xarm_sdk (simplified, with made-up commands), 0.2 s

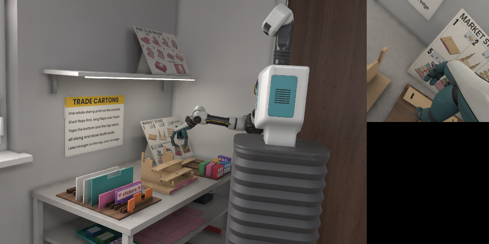R 459 -514 158, 0 0 -100, 95 -31 0, 55, tips 15 12 125, 24 82 126, 6 81 125, -10 40 66, -22 39 60. Base. Camera 140 1367 575, 16 -98 -15, -98 -17 6
arm.set_servo_cartesian([459.3, -514.3, 158.4, 179.9, 0.1, 71.9])
arm.set_gripper_position(484)
arm.move_thumb(15.1, 11.9, 124.5)
arm.move_index(23.8, 81.6, 125.6)
arm.move_middle(6.2, 81.5, 125.1)
arm.move_ring(-10.0, 40.0, 65.7)
arm.move_little(-21.7, 38.9, 59.8)
base.move(0.0, 0.0, 0.0)

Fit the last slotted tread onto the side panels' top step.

arm.set_servo_cartesian([455.0, -561.1, 128.1, 179.6, 0.4, 71.2])
arm.set_gripper_position(488)
arm.move_thumb(15.1, 11.8, 124.5)
arm.move_index(23.8, 82.2, 125.6)
arm.move_middle(6.2, 81.4, 125.1)
arm.move_ring(-10.1, 39.9, 65.7)
arm.move_little(-21.4, 38.9, 59.9)
base.move(0.1, -0.2, 0.0)
